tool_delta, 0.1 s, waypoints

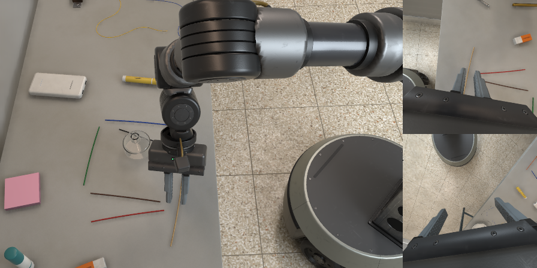R 202 535 880, 0 100 0, -68 0 -74, 110. L -58 838 371, -6 86 -50, -99 0 12, 20. Camera 1658, -1 85 53, 100 1 0

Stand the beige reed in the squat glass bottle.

R500500500 L500501499500500499500
